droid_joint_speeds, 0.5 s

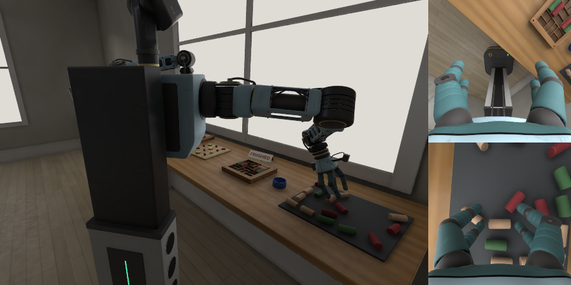R joints 88 101 -116 101 -120 82 45, 249 -622 862, -29 -41 -87, -82 58 0, 55, tips 19 -36 131, 19 36 131, -19 36 131, -19 -36 131. L joints 105 17 -81 103 -73 99 -2, 369 -8 1122, 0 0 -100, 0 -100 0, 112, tips 19 66 131, 19 -66 131, -19 -66 131, -19 66 131. Torso joints 722. Base. Camera -580 -334 1283, 93 20 -29, 21 -98 0

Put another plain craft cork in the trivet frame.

[-0.05, -0.07, -0.06, -0.06, 0.01, -0.11, 0.04, 0.62, 0.000, 0.007, 0.000, 0.000, -0.007, 0.000, 0.000, -0.006, 0.000, 0.000, 0.007, 0.001, 0.00, 0.00, 0.00, 0.00, 0.00, 0.00, 0.00, 0.00, 0.000, 0.000, 0.000, 0.000, 0.000, 0.000, 0.000, 0.000, 0.000, 0.000, 0.000, 0.000, 0.000, 0.000, 0.000, 0.000]
